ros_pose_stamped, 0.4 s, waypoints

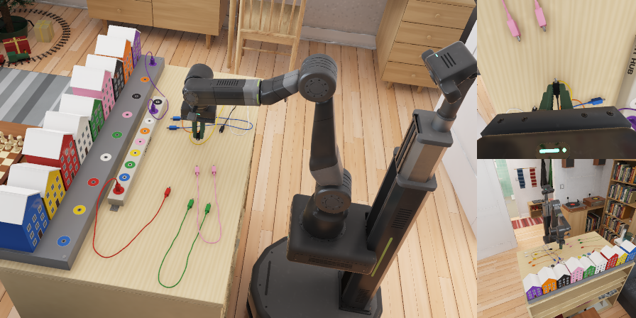R 531 -86 914, 0 0 -100, 100 5 0, 12. Base. Camera 299 1066 1962, 6 -71 -70, -99 -15 7
pose: {position: {x: 0.5311, y: -0.0860, z: 0.9136}, orientation: {x: -0.689, y: -0.725, z: 0.001, w: 0.001}}
gripper: {position: 0.0119}
base: {forward: 0.0000, left: 0.0000, turn_left: 0.000}

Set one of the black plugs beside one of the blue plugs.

pose: {position: {x: 0.5602, y: -0.1098, z: 0.9214}, orientation: {x: -0.880, y: -0.475, z: -0.002, w: 0.000}}
gripper: {position: 0.0000}
base: {forward: -0.0001, left: 0.0000, turn_left: 0.000}
